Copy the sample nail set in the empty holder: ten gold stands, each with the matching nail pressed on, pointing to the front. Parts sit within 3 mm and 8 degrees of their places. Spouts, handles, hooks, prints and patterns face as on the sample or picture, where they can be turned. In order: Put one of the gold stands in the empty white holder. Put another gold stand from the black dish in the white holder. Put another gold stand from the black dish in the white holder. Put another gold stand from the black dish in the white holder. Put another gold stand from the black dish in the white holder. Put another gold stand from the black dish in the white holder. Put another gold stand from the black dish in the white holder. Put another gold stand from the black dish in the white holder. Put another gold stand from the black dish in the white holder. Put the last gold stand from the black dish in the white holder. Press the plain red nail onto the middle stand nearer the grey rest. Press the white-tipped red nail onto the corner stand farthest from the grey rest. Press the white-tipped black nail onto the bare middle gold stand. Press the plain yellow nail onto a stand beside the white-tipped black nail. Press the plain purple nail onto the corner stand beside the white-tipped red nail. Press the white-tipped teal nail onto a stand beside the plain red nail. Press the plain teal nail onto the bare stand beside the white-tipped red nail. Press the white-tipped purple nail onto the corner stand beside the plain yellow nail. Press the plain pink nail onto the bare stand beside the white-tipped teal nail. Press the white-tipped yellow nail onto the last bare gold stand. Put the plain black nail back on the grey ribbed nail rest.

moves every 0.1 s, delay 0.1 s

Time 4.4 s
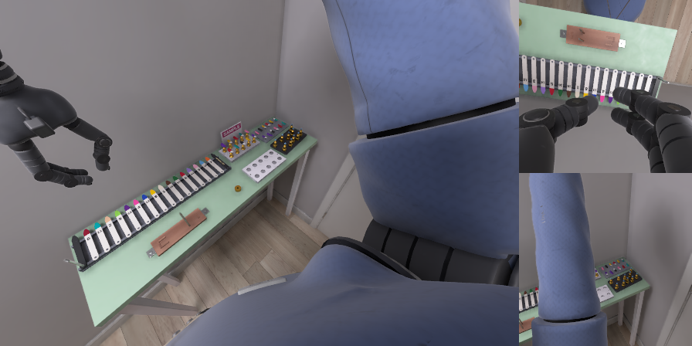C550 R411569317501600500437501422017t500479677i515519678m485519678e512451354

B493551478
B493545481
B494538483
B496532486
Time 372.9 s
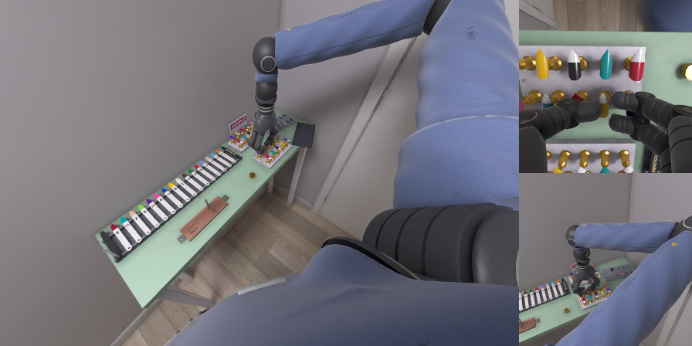C550 R511626399499600498434498425011t500483658i515516660m485516660e613508383

Rt500499500
hold
hold
hold
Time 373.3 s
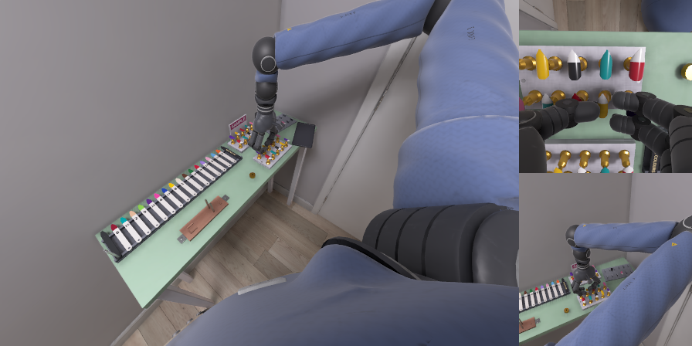C550 R511626399500600498434498425012t500482658i515516660m485516660e613508383

R500498500501500499500t500501500
hold
R500499500
hold
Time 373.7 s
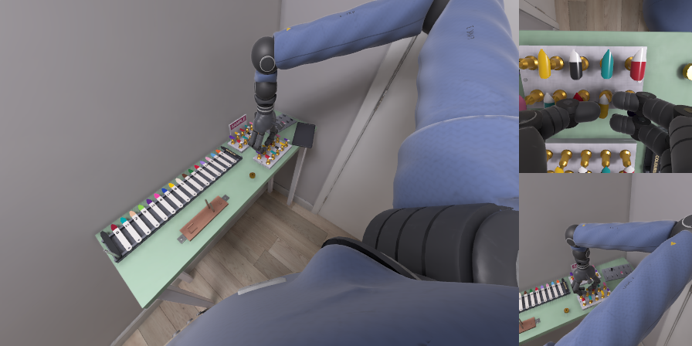C550 R511626399500600499434500425011t500483658i515516660m485516660e613507383

hold
Rt500499500
hold
hold
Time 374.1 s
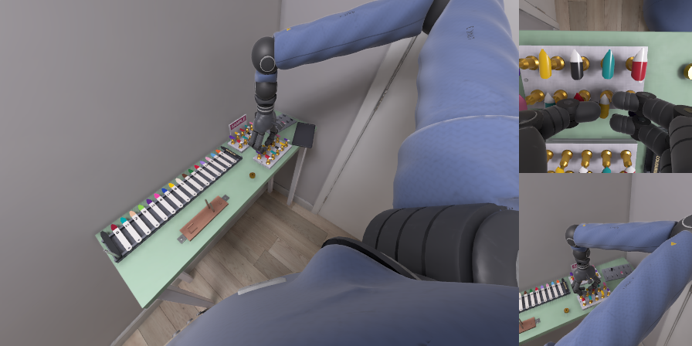C550 R511626400500600499434500425011t500482658i515516660m485516660e613507383

hold
hold
R499498497t500500501
R498498497
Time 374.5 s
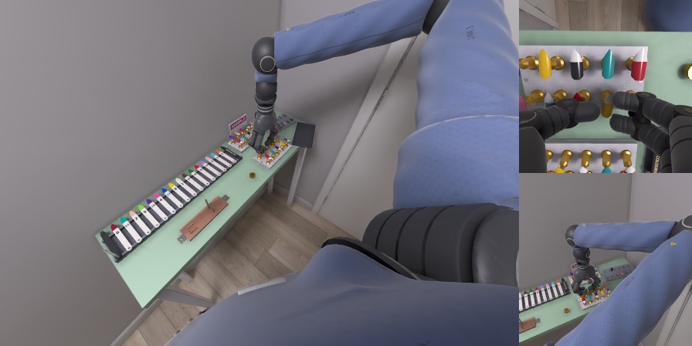C550 R511626399500600499434500425012t500482658i515516660m485516660e613507383

R498497497
R499496498
R499494499501503500500
R499492499501506500500
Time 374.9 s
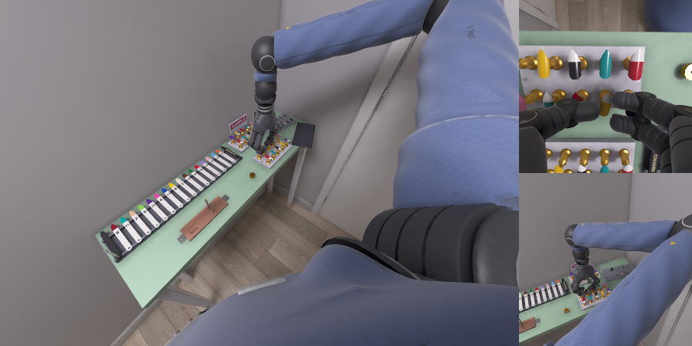C550 R511625399500600500433500426012t500482659i515516660m485516660e613507383

R499492499500509500500
R499493499500510500500
hold
R499498499500502500500
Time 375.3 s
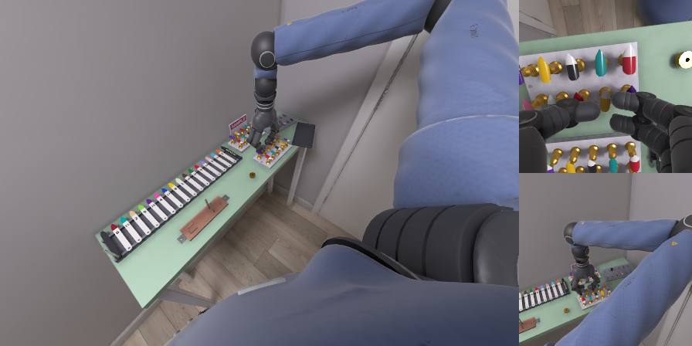C550 R511623399500600500425500434012t500482659i515516660m485516660e613506383

hold
hold
R500501498501501500500t500504500i500496500m500496500
R501503498501502500500t500502499i500499500m500499500
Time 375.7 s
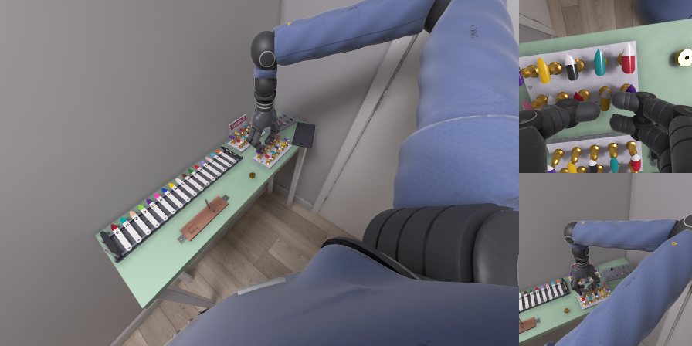C550 R511623399500600500424500435010t500483659i515516660m485516660e613507383

R501504498500502500500t500503500i500497500m500497500
R500503498t500501500i500499500m500499500
R499502499t500501499
R499501499t500500499e500500500
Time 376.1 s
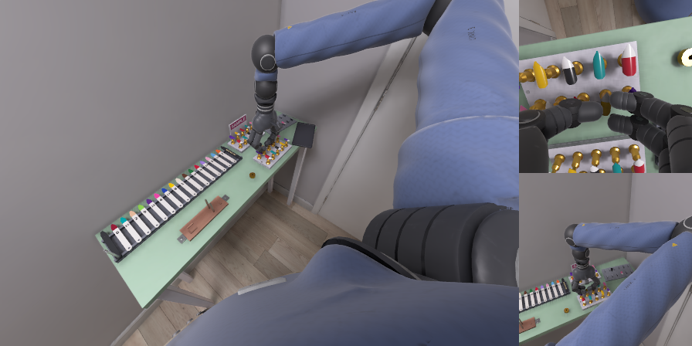C550 R511625399500600500423500437006t500485658i515514660m485514660e613508383

Rt500501499i500499499m500499499
Rt500500501i500499500m500499500
Rt500501500
Ri500499500m500499500
Rt500500501
Rt500500501
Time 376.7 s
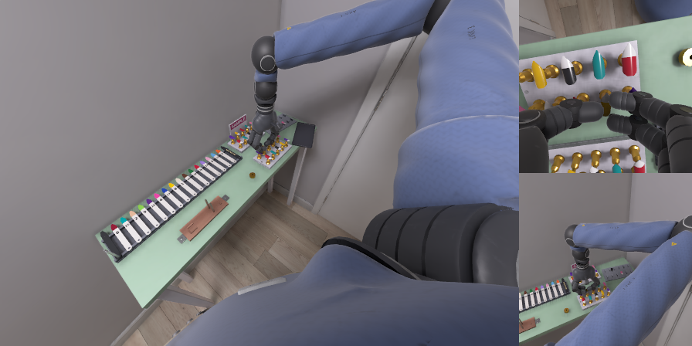C550 R511626399500600500423500437004t500486659i515512660m485512660e613507383

hold
R499500499
Ri500500501
R500500498
R500499499m500500501
hold
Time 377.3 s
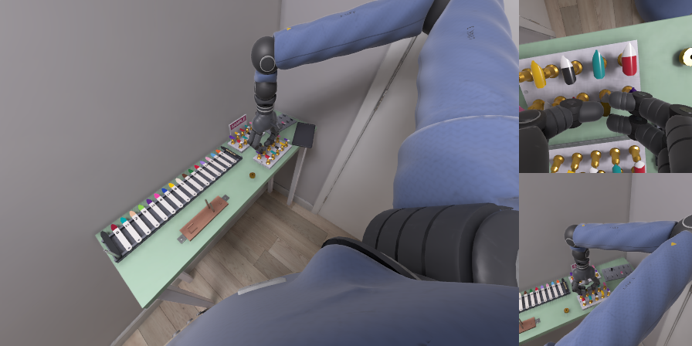C550 R511626399500600500423500437004t500486659i515512660m485512660e613507383

hold
hold
hold
hold
R500499498500494500500
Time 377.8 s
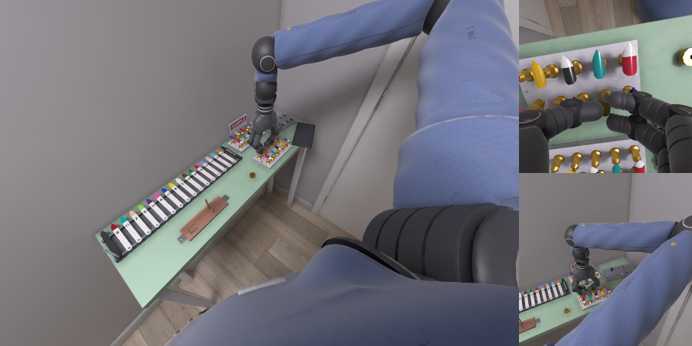C550 R511626399500600500423500436004t500486659i515512660m485512660e613507383

R500499498500488500500i500501500m500501500
R499499498500486500500
R499499498500486500500i500501500
R499499499500491500500
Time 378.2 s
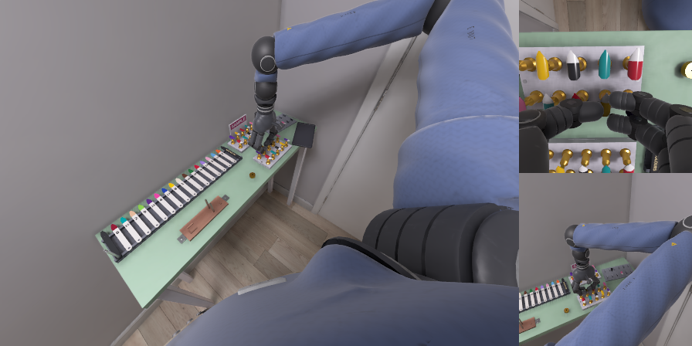C550 R511626399500600500437500423004t500486659i515513660m485513660e613507383

hold
R500496499i500499500
R500492498m500499500
R499486498
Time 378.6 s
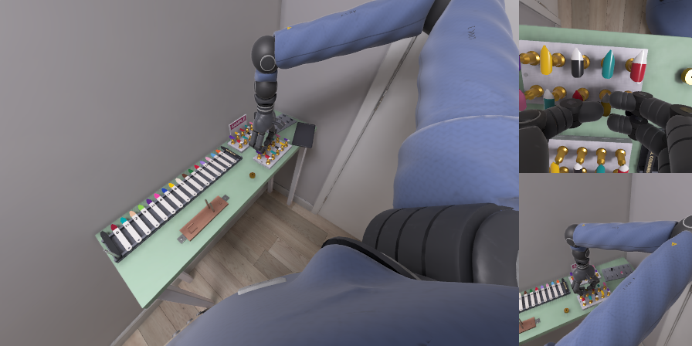C550 R511625399500600500439500421004t500486659i515513660m485513660e613507383

R499482498e502491496
R499487499
R499494499
hold
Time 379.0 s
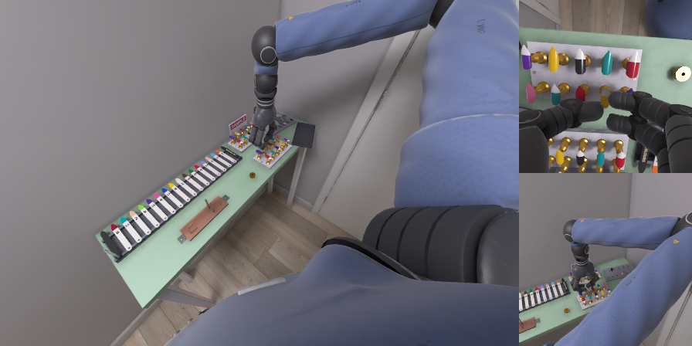C550 R511620399500600500439500421004t500486659i515512660m485512660e614504382

hold
R500490500500495500500t500492500i500509500m500509500
R501482502500490500500t500483500i500517500m500517500
R504481514499483501500t500479502i500521505m500521505
R507485528498478501500t500480510i500527517m500527517
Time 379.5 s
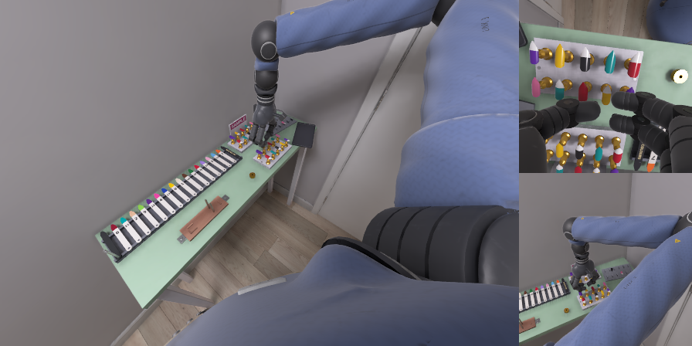C550 R512616400500600499447499415025t500475659i515523660m485523660e615502380

R509492540498476501500t500477517i500520515m500520515e500498499
R510498545498475501500e494498502
R511500546499475500500i500508504m500508504
R511501545499475500500t500496502
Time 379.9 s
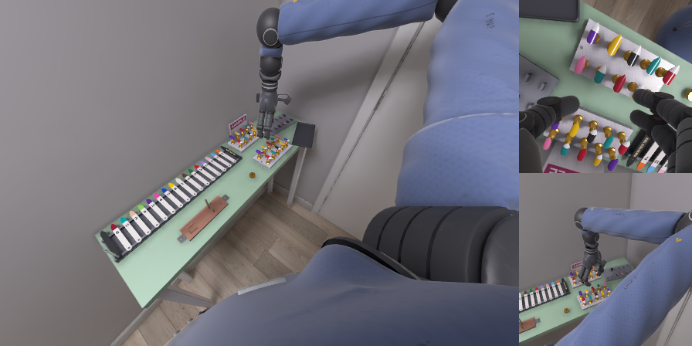C550 R516613418499600494482494402073t500450675i515546676m485546676e613501381

R511502545499475500500t500498500
R512503546499475500500e477497509
R511504546499475499500
R510505544500476499500
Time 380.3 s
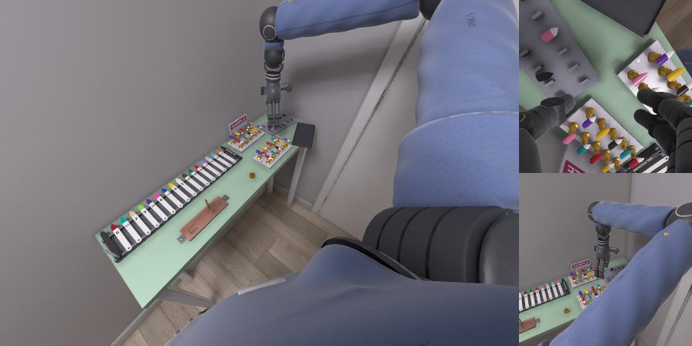C550 R521615439501600491520491403081t500447677i515551678m485551678e603500384

R508511535500482499500t500501500
R506516524501487499500
R504517512501493499500
R501513503
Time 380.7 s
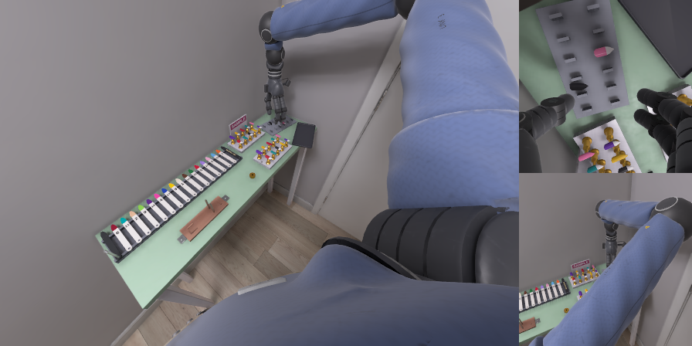C550 R525621453504599490544489411080t500448677i515551678m485551678e595502388

R500507498
hold
hold
hold
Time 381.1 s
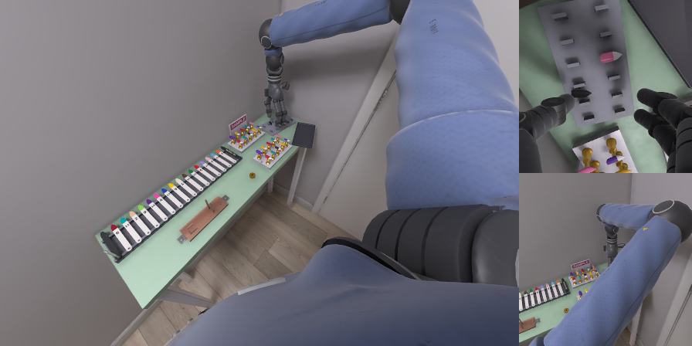C550 R525624453505599490544489411080t500448677i515551678m485551678e595503388

R499504499
R499509499
R499511500
R499509500
